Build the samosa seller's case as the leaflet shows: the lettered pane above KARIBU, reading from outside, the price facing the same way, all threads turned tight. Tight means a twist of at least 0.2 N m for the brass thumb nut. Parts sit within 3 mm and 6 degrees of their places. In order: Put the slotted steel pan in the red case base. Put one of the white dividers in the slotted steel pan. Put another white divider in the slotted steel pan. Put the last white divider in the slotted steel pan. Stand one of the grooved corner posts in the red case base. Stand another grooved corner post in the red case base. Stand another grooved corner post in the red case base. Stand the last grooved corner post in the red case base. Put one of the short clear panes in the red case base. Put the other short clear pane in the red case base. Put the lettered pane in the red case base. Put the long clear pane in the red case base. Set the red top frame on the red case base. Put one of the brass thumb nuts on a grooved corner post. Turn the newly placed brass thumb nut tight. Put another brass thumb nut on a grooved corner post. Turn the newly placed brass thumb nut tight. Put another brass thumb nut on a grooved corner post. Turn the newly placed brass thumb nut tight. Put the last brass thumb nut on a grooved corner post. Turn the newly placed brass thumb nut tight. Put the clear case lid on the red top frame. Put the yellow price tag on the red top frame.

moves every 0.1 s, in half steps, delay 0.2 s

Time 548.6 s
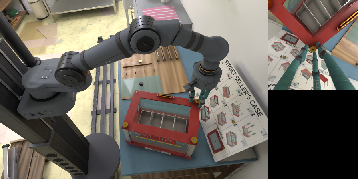C551 R555667364500600500401500516036e499575362

R500500500501390498463
R498500499500430500500
R498500499500474500500
hold
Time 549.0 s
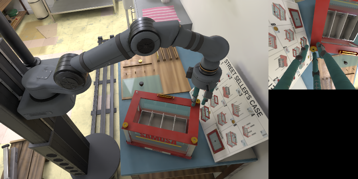C551 R555667364500600500424501435035e499576361

hold
hold
R500500500500508500500
R500500500500550500500
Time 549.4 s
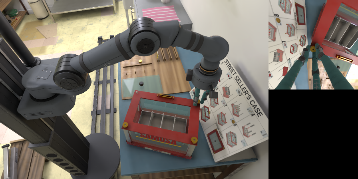C551 R555667364501600500432501427023e499576361

R500500500502594501500
R500500500500614503500
R500500500499618502500
R500500500499620502500
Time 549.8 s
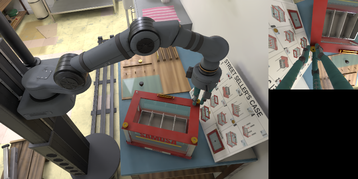C551 R555667364501600500410501455022e499575361

R499502502500620500500
R499502502500620500500
R499502502499620502500
R499502502500618503500
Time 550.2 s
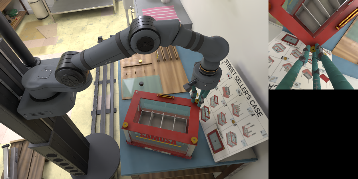C551 R555667364500600500409500541022e499575363

R499502502500620503500
R500502503500620500500
R502502501500620500500
R502502501499618502500
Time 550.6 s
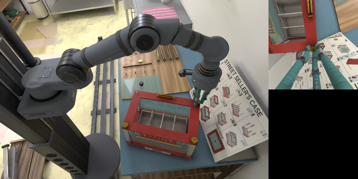C551 R555667364500600500474500596022e499575364

R502502501499618502500
R502502501500620500500
R502502501500620500500e497510516
R502502501500620500500
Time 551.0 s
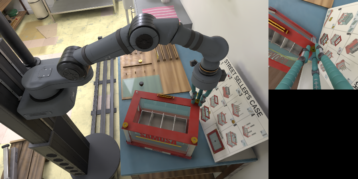C551 R555667364500600500558500582022e499575366

R502502501499620502500
R502502501499620502500
R502502501499618502500
R502502501500618500500
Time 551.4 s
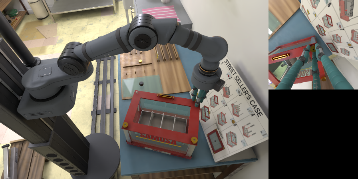C551 R555667364500600500600500495022e499578370

R500502500499620502500
R500502500499620502500
R500502500499620502500
R500502500499618502500
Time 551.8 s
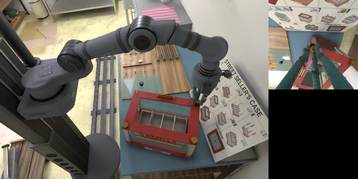C551 R555667364500600501568500427022e498580371

R500502500499610502514
R500502500499570502500
R500500500500526500500
hold
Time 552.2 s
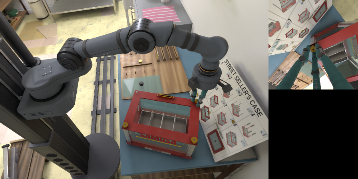C551 R555667364500600500489500401024e497583372

hold
R500500500
hold
hold
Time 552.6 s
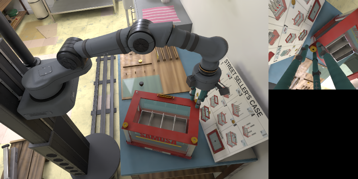C551 R555667364501600500477501403036e497583373

R500500500500452500500
R500500500500402500500
R501500498500382500500
R501500498500380500500
R500500500501380498500
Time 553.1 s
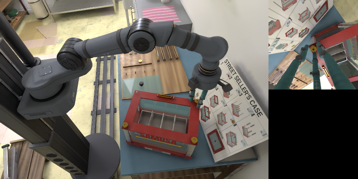C551 R555667364500600500512500401036e498582372

R499500502501382498500
R500500500501382498500
R500500500500380500500
R500500500500380500500
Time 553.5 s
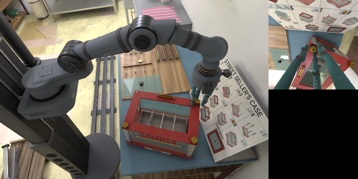C551 R555668364500600500585500447036e498578370

R500500500503382500500
R500500500503382500500
R501500498501382498500
R500500500500380500500
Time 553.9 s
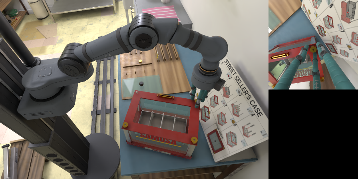C551 R555668364500600500595500532036e499576368

R500500500500380500500
R500500500501382498500
R498500499501382498500
R498500499500382500500
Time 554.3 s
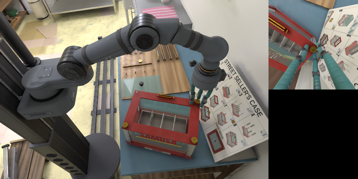C551 R555667364500600500535500594036e499575366

R500500500500380500500
R502500501500380500500
R500500500502382501500
R500500500502382501500
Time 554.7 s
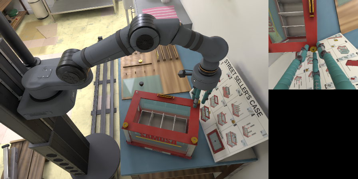C551 R555668364500600500450500586036e499575364

R500500500501380498500
R500500500501380498500
R500500500500382500500
R500500500500382500500
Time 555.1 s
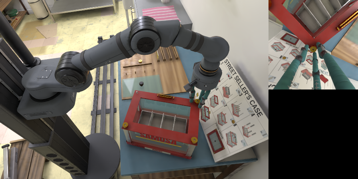C551 R555668364500600500401500516036e499575362

R500500500500388500463
R498500499500430500500
R500500500500474500500
hold
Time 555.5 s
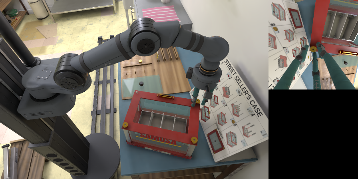C551 R555667364500600500424500435036e499576361

hold
hold
hold
hold
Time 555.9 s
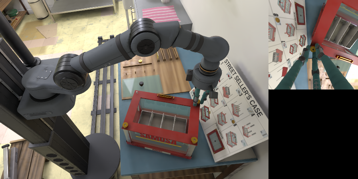C551 R555667364500600500432500427023e499576361

R500500500500510500500
R500500500500550500500
R500500500500594500500
R500500500500614500500
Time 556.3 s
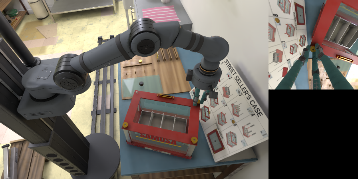C551 R555667364500600500430500429022e499576361

R500500500500618500500
R500500500500618500500
R500500500499620502500
R500500500499620502500
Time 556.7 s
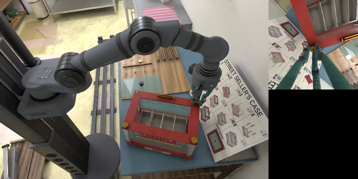C551 R555668364500600501400500497022e499575362

R500500500499620502500
R500500500500620500500
R500500500500620500500
R499500502499620502500
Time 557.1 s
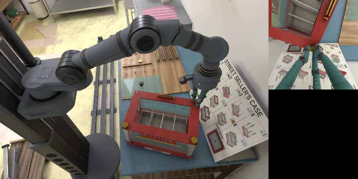C551 R555668364500600500435500576022e499575364

R499500502499618502500
R499500502499618502500
R499500502500620500500
R499500502500620500500
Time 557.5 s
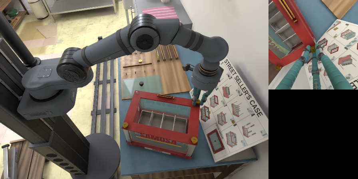C551 R555668364500600500528500596022e499575366

R499500502502620501500
R500500503502618501500e498516514
R500500503499618502500
R500500503499620502500
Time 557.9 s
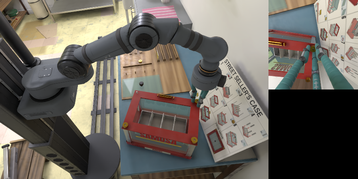C551 R555668364500600500587499548022e499575367

R502500501499620502500
R502500501500618500500
R502500501500618500500
R502500501499620502500
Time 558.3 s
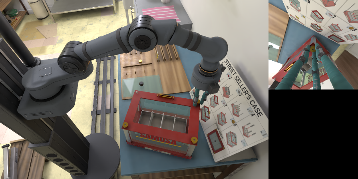C551 R555668364500600500593500463022e498579370

R502500501499620502500
R502500501499620502500
R502500501500610500514
R502500501500570500500
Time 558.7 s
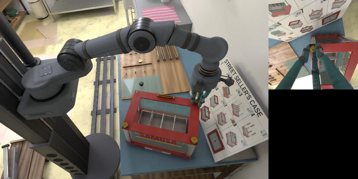C551 R555668364500600500530500405022e498581372

hold
hold
hold
hold
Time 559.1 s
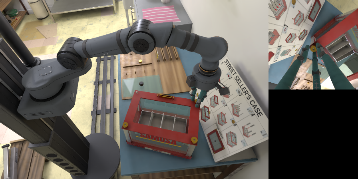C551 R555668364501600500477501403034e497583373

hold
hold
R501500498500452500500
R500500500500404500500
R500500500500384500500
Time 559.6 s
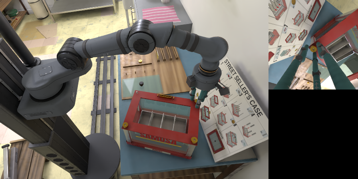C551 R555668364500600500478501403036e497583373

R500500500501384498500
R500500500501382498500
R500500500501382498500
R500500500500384500500
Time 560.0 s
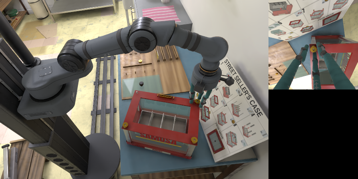C551 R555668364500600500561500421036e498579371

R500500500500384500500
R500500500501384498500
R498500499503382500500
R501498498500382500500
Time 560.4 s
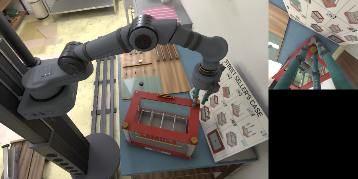C551 R555668364500600500599500485036e499578369

R501500498500384500500
R500500500501384498500
R499500502503384500500
R500500500501382498500
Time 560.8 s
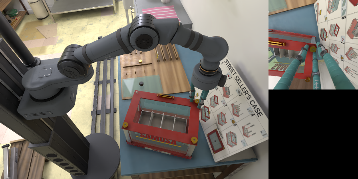C551 R555668364500600500575500567036e499576367

R500502500500382500500
R500500500500384500500
R500500500500384500500
R498500499500384500500
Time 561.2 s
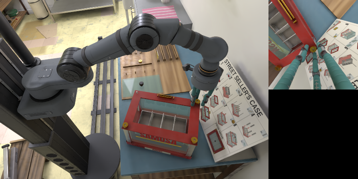C551 R555668364500600500497500600036e499575365

R500500500502390501463
R500500500502432501500
R500500500500474500500
hold
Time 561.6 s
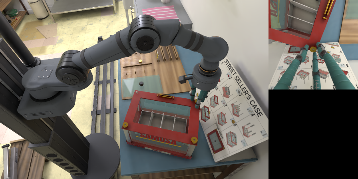C551 R555668364500600500419500559035e499576363

hold
hold
hold
hold
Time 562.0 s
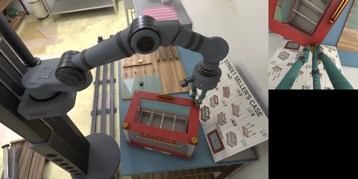C551 R555668364500600500417500555023e499575363

R502500501501508498500
R502500501500548500500
R502500501500592500500
R502500501500614500500
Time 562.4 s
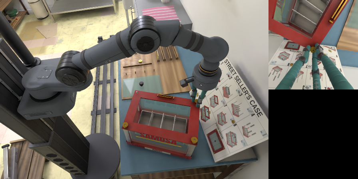C551 R555668364500600500418500557022e499575363

R500500500500618500500
R500500500500618500500
R500500500499618502500
R500498500499616502500
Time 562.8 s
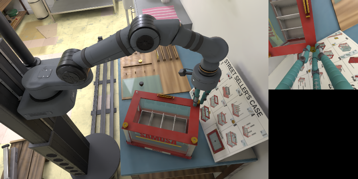C551 R555668364500600501480500598022e499575365

R500498500500616500500
R500498500500618500500
R500498500499618502500
R500498500499618502500e498512514
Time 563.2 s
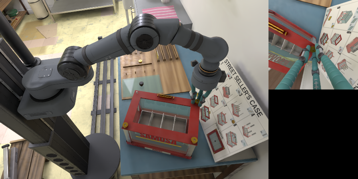C551 R555668364500600501570499572022e499576367

R500498500499618502500
R500498500499618502500
R500498500500618500500
R500498500500618500500
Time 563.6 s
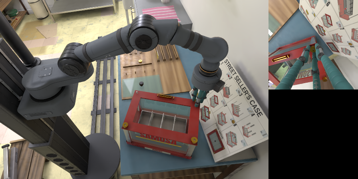C551 R555668364500600501600500503022e499577369

R499498502499620502500
R499498502499622502500
R500498503500622500500
R502498501500624500500
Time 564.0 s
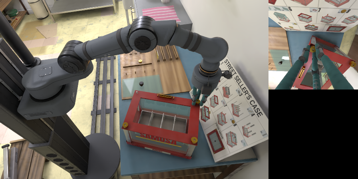C551 R555668364500600500569500427023e498580370

R503500500499614502500
R500500500500576503500
R499500502501532498500
hold
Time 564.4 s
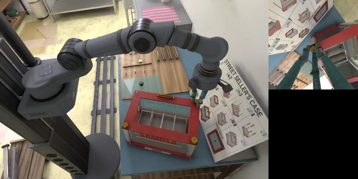C551 R555668364500600500492500400023e498583372

hold
R502498501500502500514
hold
R500500503
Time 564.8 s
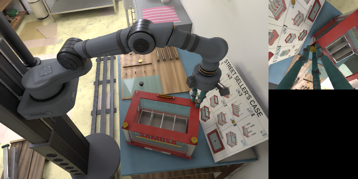C551 R555668364500600500478501402022e498583372

hold
R500496500
R501474498
R500452500
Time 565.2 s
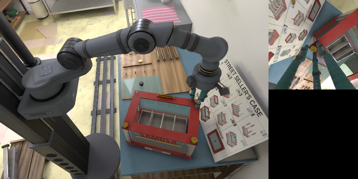C551 R555668364500600501477501403036e498583372

R496448505500496500500
R492458512500490500500
R486482525499480502500
R479504540500470503500e483490533
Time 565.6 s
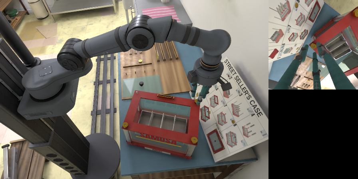C551 R555660364501600500478501402036e497578372

R468518559502456501500
R459524573500444500500
R455524580498438499500
R457524581498438499500
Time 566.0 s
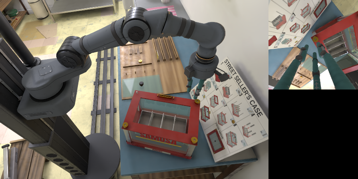C551 R551659372500600501500501400036e493575379

R457526581500438500500
R456526579500440500500
R456526579500440500500
R455526580500438500500
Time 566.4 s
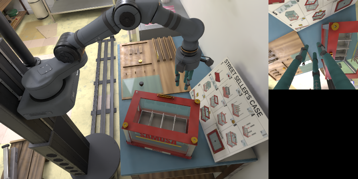C551 R541665390501600500546500411036e486570391

R457526581500438500500
R458524580500438500500
R458526580502440501500
R456526579502440501500
